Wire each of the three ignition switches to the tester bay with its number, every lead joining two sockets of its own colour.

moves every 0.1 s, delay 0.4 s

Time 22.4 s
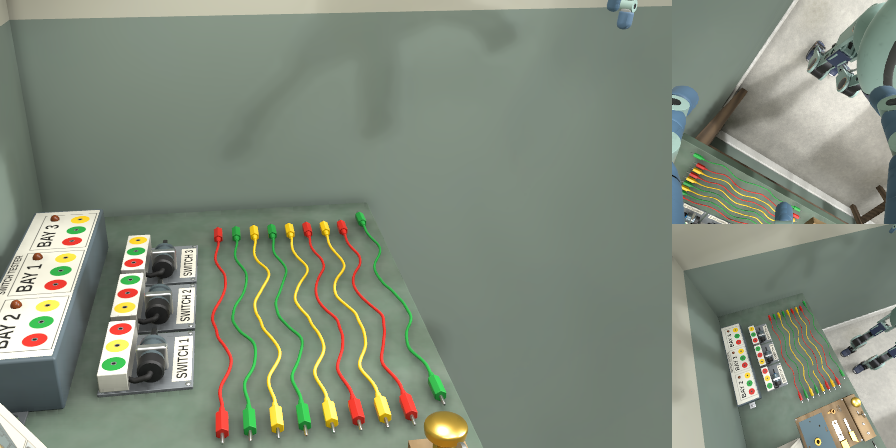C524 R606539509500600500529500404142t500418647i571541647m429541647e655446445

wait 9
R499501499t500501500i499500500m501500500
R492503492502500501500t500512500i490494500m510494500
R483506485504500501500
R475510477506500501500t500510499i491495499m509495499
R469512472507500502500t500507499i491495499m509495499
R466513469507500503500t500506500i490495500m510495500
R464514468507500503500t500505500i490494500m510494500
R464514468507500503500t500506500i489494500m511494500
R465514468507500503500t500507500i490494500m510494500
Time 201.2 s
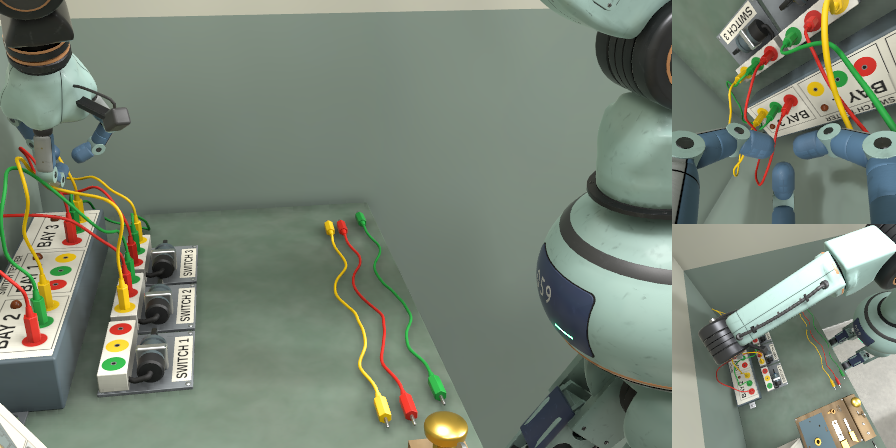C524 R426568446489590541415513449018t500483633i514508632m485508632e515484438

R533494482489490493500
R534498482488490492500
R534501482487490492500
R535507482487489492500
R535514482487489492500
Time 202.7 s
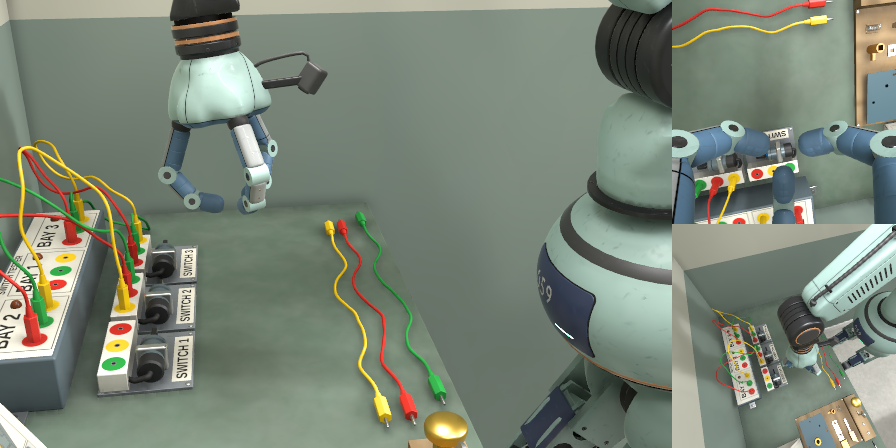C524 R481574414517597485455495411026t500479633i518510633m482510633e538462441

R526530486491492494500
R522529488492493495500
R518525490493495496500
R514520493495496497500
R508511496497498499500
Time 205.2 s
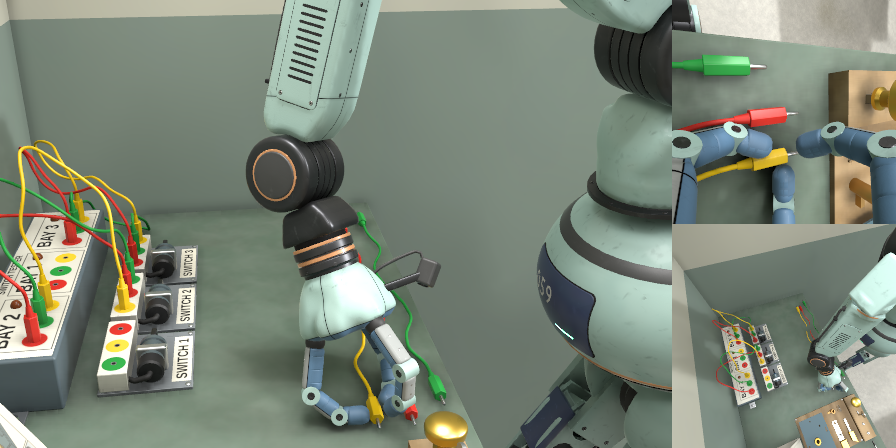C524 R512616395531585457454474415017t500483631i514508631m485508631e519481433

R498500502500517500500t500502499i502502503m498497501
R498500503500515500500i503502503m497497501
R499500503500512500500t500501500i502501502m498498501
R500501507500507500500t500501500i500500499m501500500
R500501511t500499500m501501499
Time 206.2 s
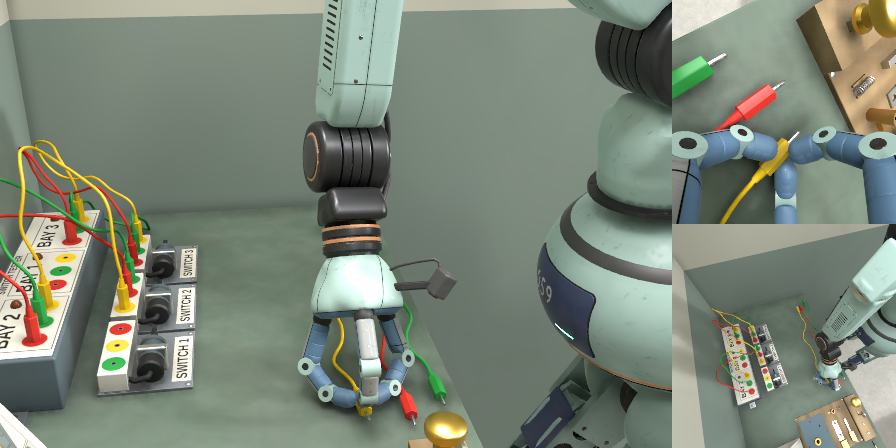C524 R508616399508585448420474446013t500484631i511506629m488509631e520478437

Rm497500502
R499501503500499500500i502501502
R498501505
R498501506500499500500m499500500
R499501506500498500500t500505500i496498500m504497500
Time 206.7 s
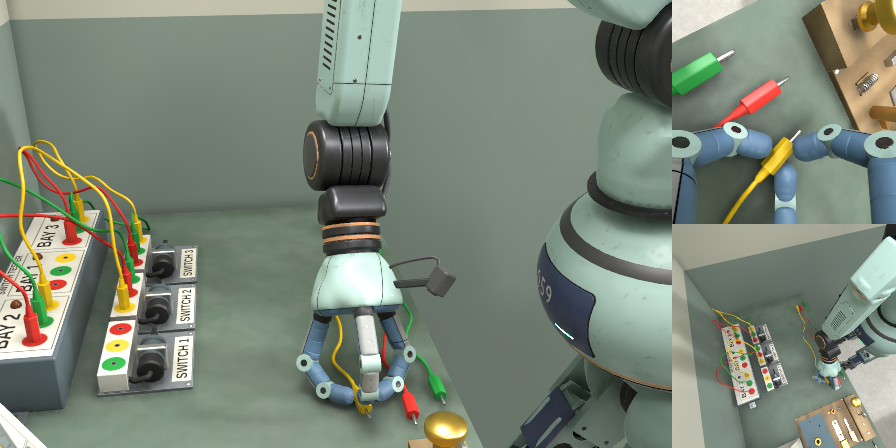C524 R508616399508585448420474446020t500481632i515509631m485510632e520478437

R499501506500498500500
R499501505500498500500t500504501i496497500m504497500
Rt500504501i501500500m504497500
R500502500t500504500i501500500m504497500
Rt500505500i501501500m505497500
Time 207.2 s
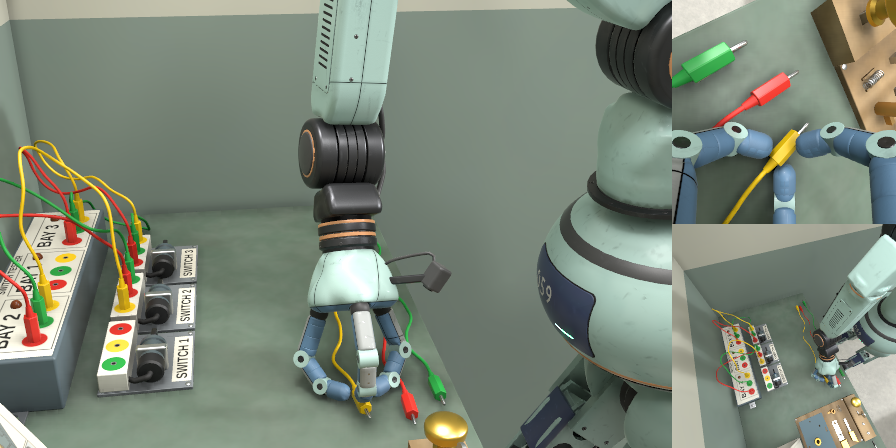C524 R507616402509585448422474444018t500484632i515509633m485509633e519479439

R500502499t500500499i499500500m501499499
Rt500502497i494497497m504498496
R500501499
R500498500i495497498
R500492500i498499500m502498498
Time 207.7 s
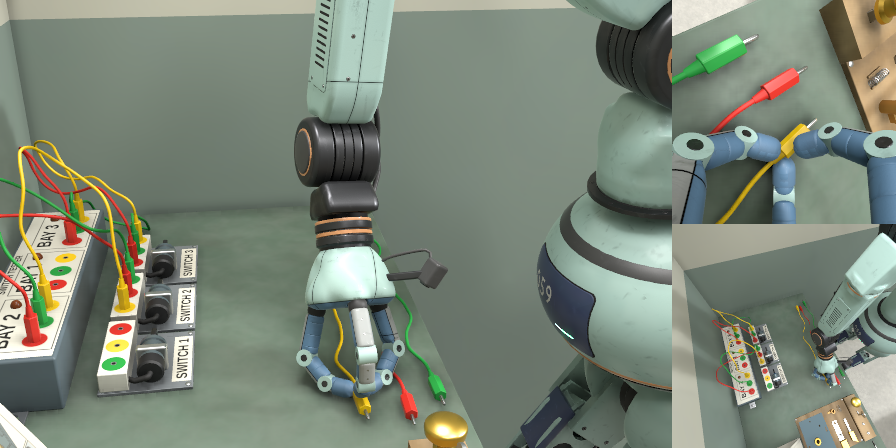C524 R507617403510585448423474443010t500489633i515509632m491506634e519479440

R500483499t500503499i499499501m503497498
R500480499t500503499i498499499m504497497
R501488500t500504498i496498498m505496496
Rt500505497m507496495
Ri496498498m507495495
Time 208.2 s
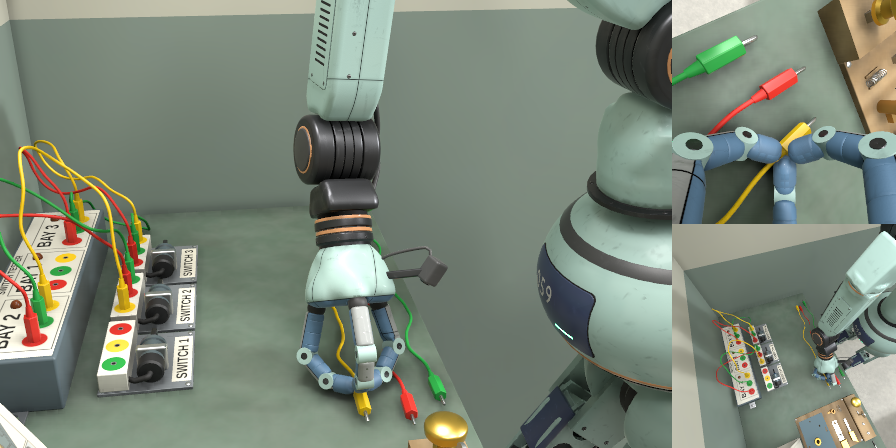C524 R507614403510585448423474443006t500489631i511506630m491506631e522476440

Rt500505497m507495495
Rt500504498i499499500m506495496
R495497499502500500500
R485492497506500501500
R475486496510499502500t500505497
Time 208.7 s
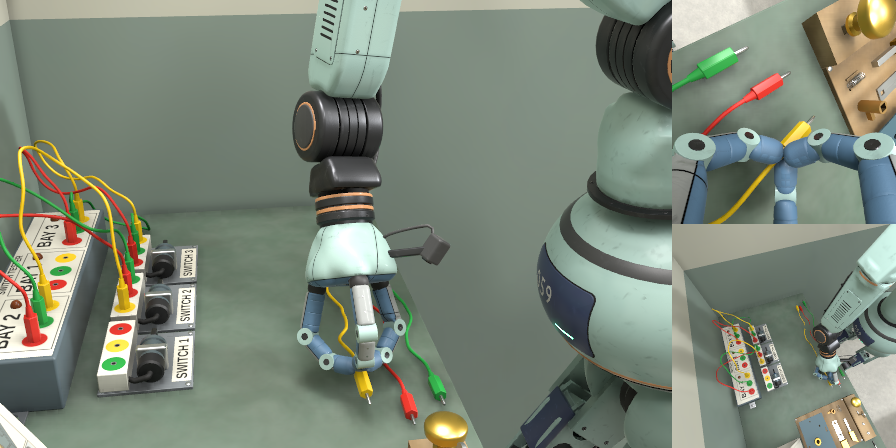C524 R507610403510585448423474442002t500491631i507504628m492506632e524473441

R466481494514499503500
R460478492517499504500
R457477492518499504500
R458477493518499503500t500505497i498499500m507494495
R456477493518500504500
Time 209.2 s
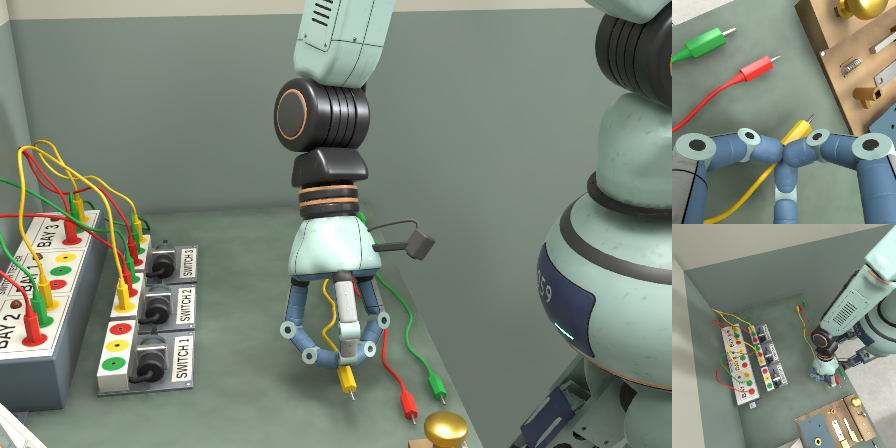C524 R499606402509590458424479439002t500491632i507504628m493506632e529470438

R457478494518500504500t500506497i497498499m508494494
R458478494519499504500t500507496i496498498m509493493
R458478494519499504500t500508495i495497497m510492492
R459479494518499504500
R464483501518499504500
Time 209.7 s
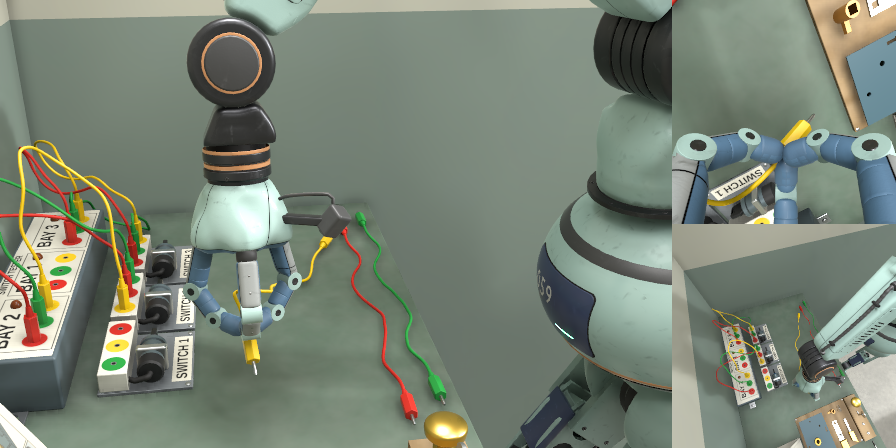C524 R473592398501600493426496433001t500491632i507504629m493506633e530471430

R471490512518499504500t500508494m511492491
R479499524519499504500
R486508535519499504500
R489515539517498504500
R491520536515498504500
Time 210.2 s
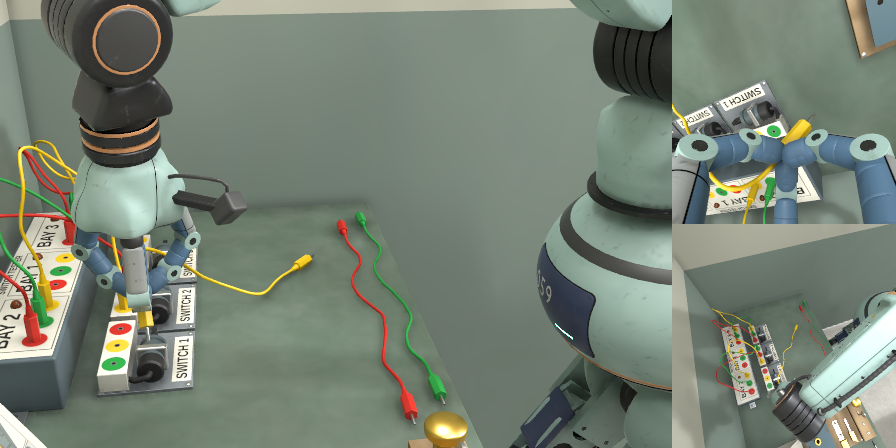C524 R454582397494597524427512433001t500491633i506504629m493506633e523482420

R493525528512499503500
R495528516507500501500
R498527508503500500500t500507496i496498498m509492493
R500520503t500506496i498499499m507493494
R501513501m508493494
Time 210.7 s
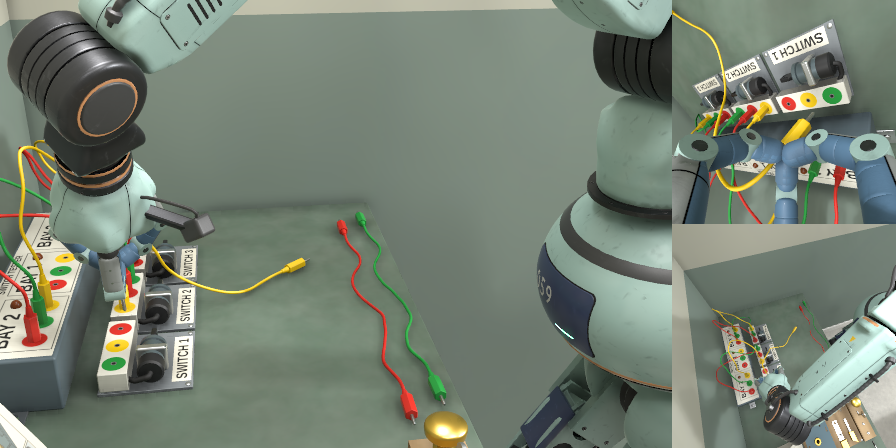C524 R446588416486585552427527437001t500491633i506503629m493507633e518490419

Ri497498498
hold
hold
R497502500499501504500
R494504500499501506500
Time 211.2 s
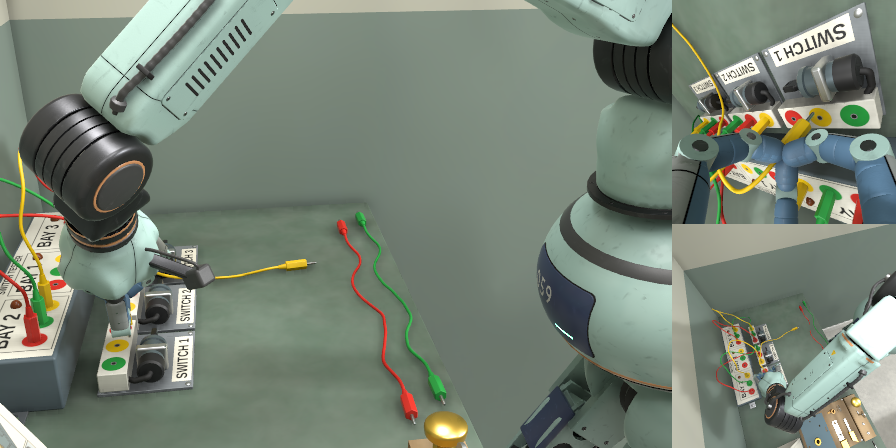C524 R445599419486582555427529438001t500492633i506504630m493507634e515496418

R494504501499501505500
R495505502
R495504503500500501500
R496503502
R499502500498500500500
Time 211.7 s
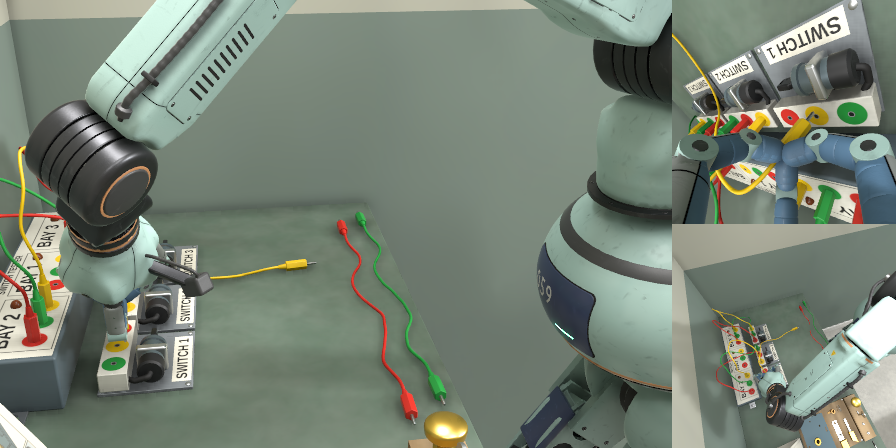C524 R443600419482582554424524439001t500492633i507503630m493507634e515496418

R501502498496500499500
R502501496493500498500
R503501494490500498500
R502501494490500498500t500505496i498499499m506494494
R502502495493500498500t500506496i497499498m507493493
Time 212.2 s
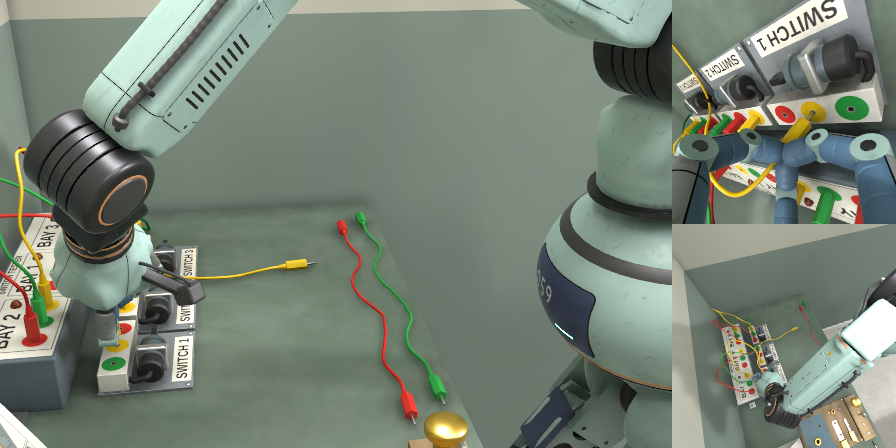C524 R441602420481583553424522439001t500492633i507503630m493506634e514496419

R501503498496500499500t500507495i496498497m509492492
Rt500507496i497499498m508493493
Rt500506497i498499499m507493494
Rt500506496m508493493
Rt500507495i496498497m509492492
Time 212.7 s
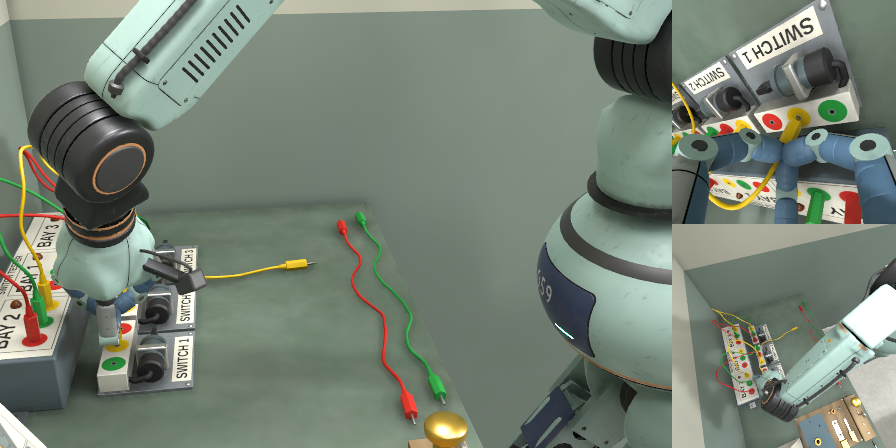C524 R443602417485590541425516436001t500491633i506503630m493507634e514493422

R500502499t500509494i494497495m511491490
R500506500t500510493i492496494m513490489
R500509501t500511493m514489488
R500511501i492495494
R499511501
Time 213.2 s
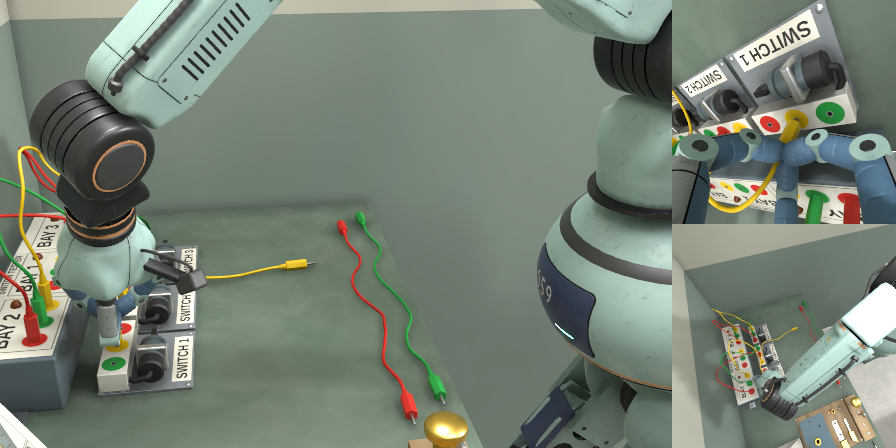C524 R443602417485590540425515436001t500491633i506503630m493507634e514493422

R499510500
hold
R501510500
hold
R501509501
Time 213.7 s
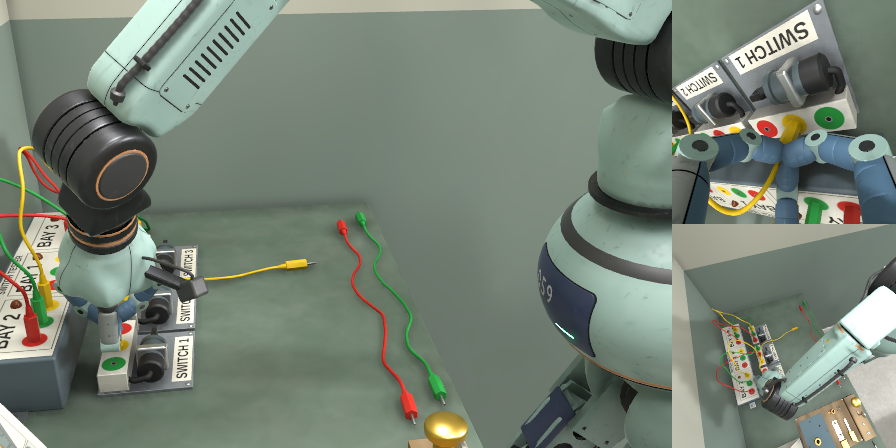C524 R443604417484590540425515436001t500491633i506503630m493507634e514494421

hold
hold
R500504501t500510494i493496495m513490489
R500500501t500504496i498499498m506493493
R500498501500500499500t500496499i505503501m497498497
R501496500t500492500i508505503m493501499
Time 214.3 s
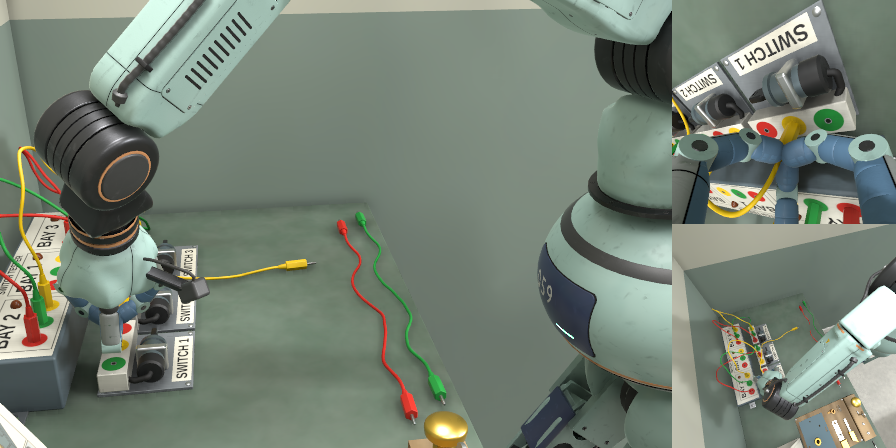C524 R443604417484590540425515436001t500491633i506503630m493507634e514494421

R502490497t500492500m492501499
R503483493m493502501
R504473487t500499500m498501500
R506466483
R509467484m501500500
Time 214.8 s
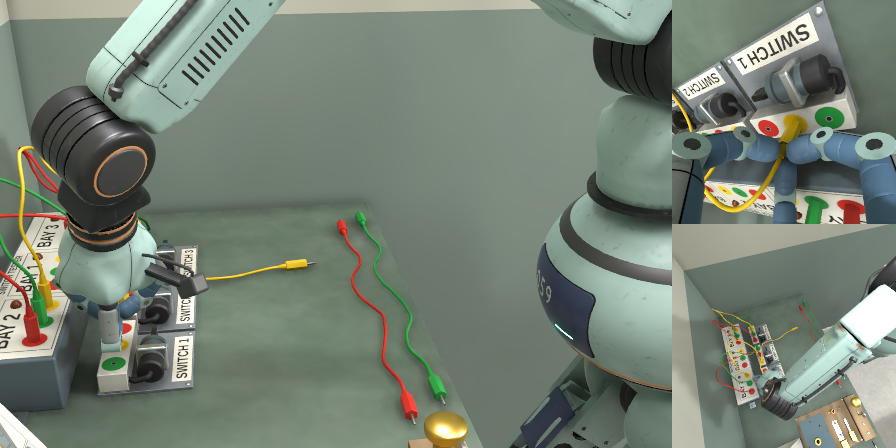C524 R443602416485591540425516436013t500485632i512507632m488507632e515493422

R511469486
R513465485
R516457483
R518454482
R518454483500501499500
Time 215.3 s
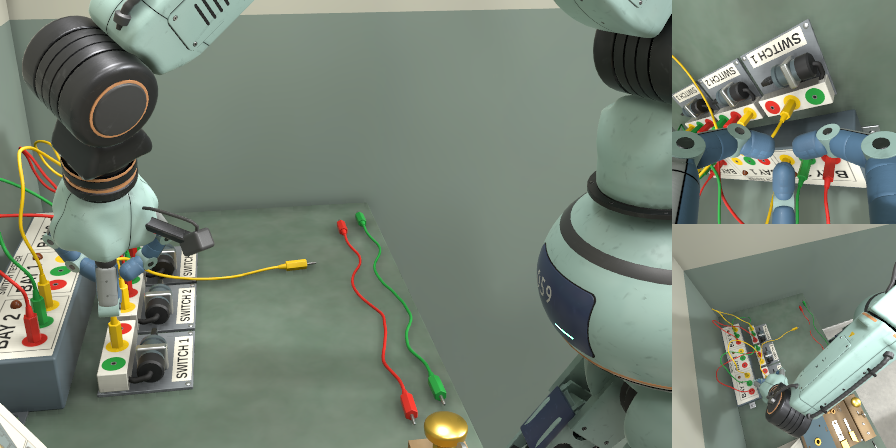C524 R448584408485591540425515436017t500483632i514508633m486508632e522484420

R516462494499503497500
R515468507499505495500
R514479526498508493500
R512490541497510491500
R511501548497511489500
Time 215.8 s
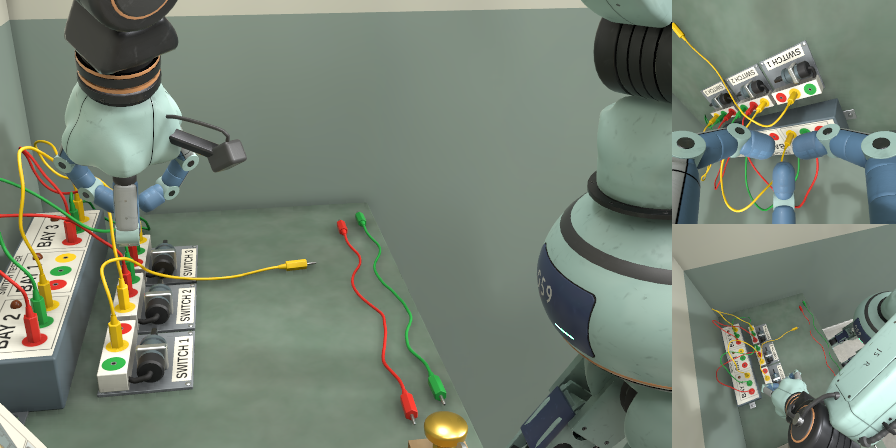C524 R457562401487591539424516437017t500483632i514508633m486508632e532472421

R511511548497511489500
R510520546497511490500
R510527545497511490500
R509531544497510490500
R509532543497510490500
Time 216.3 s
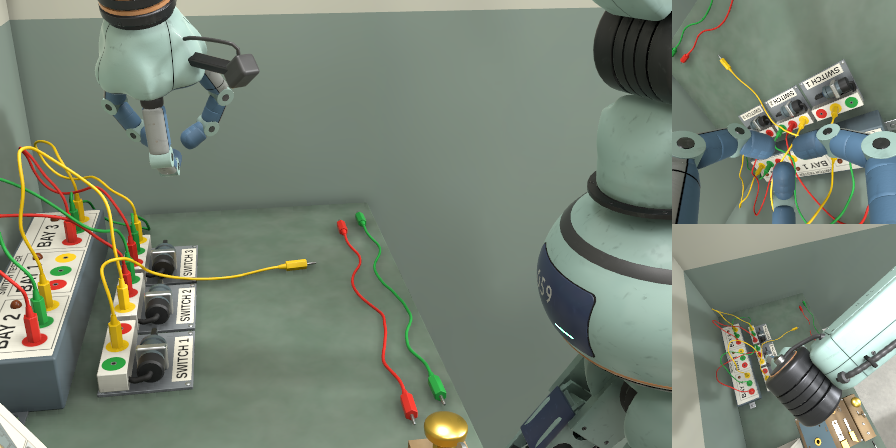C524 R464559422509593535417526450017t500483632i514508633m486508632e532468432

R510532543498510491500
R510531542498510491500
R509532540497509492500
R508534537498508492500
R507535532498507493500
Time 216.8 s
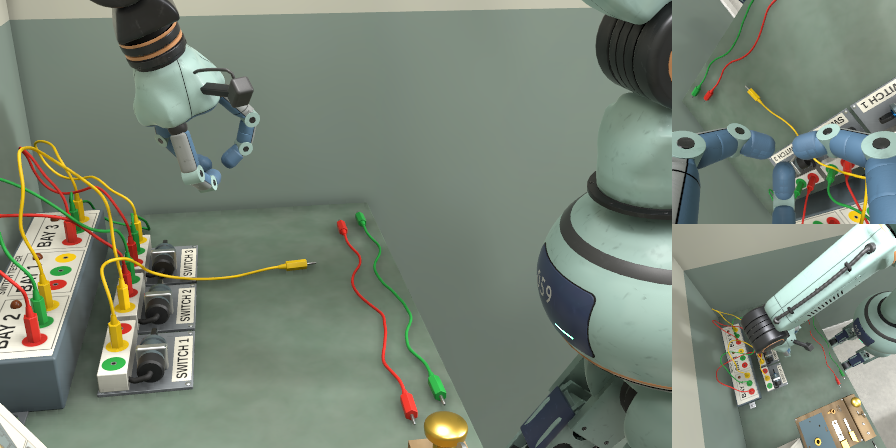C524 R470575446532591526415540465017t500483632i514508633m486508632e523474442

R506535527498506494500
R505529521499505496500
R504523516500504497500
R502512509
R501504503500500500500
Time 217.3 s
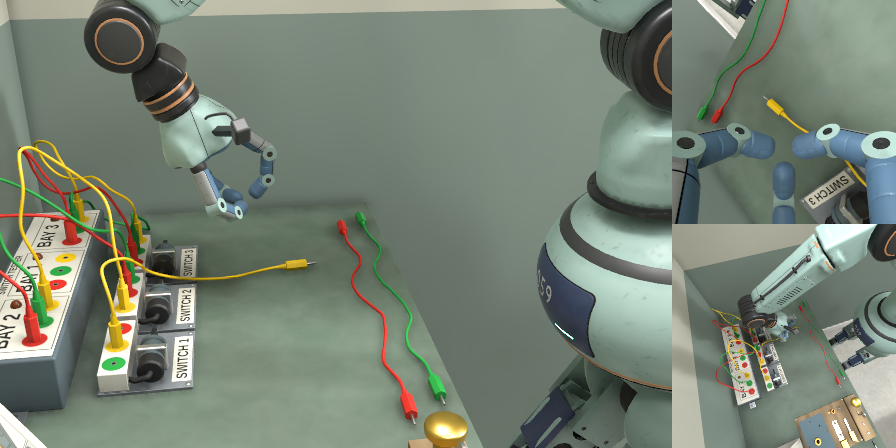C524 R474593465549586515417551476017t500483632i514508633m486508632e512487453

hold
hold
R507509501
R515520503
R520526505
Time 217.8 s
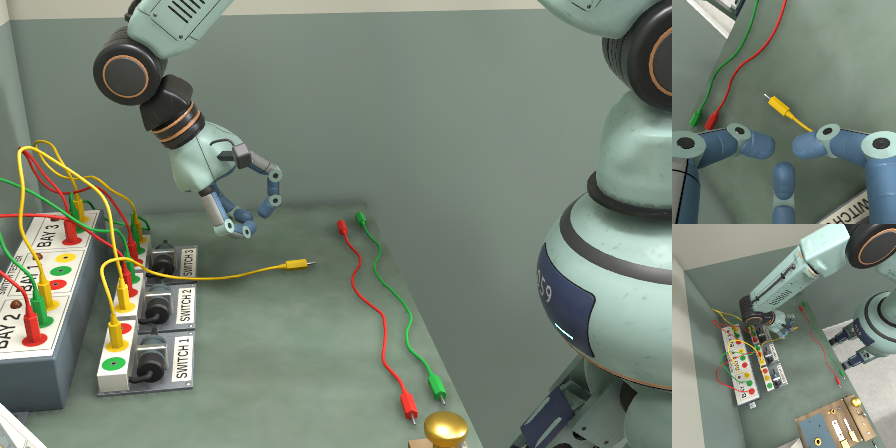C524 R475600469551585513418553478017t500483632i514508633m486508632e509491456

R521528505
R516525503
R508519502
R503513501
R501508500
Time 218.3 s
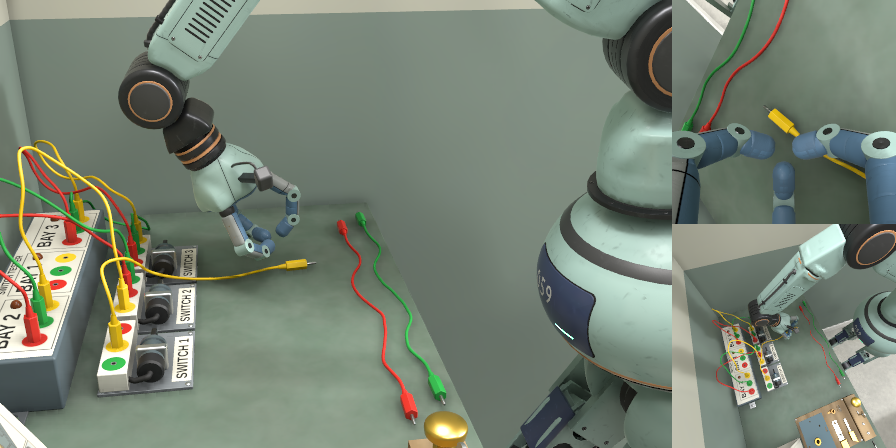C524 R483610471552585514418553478017t500483632i514508633m486508632e508493457

hold
R500501500
hold
hold
Rt500505500i496498500m504498500
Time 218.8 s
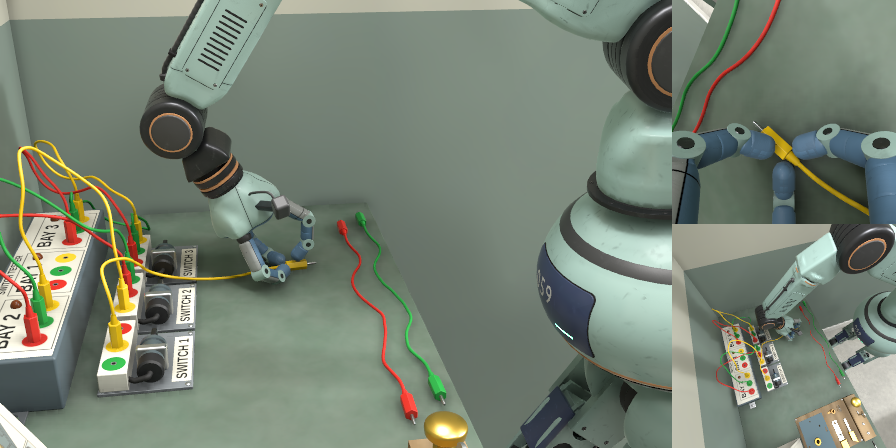C524 R485617472551585514418553478016t500483632i514508633m486508632e507496458

hold
R500501500t500505500i496498500m504498500
Rt500499500i496497500m500500499
Rt500500499i498499498m502499498
Rt500502499i495498496m505497497
Rt500503499m505497497
R500502500
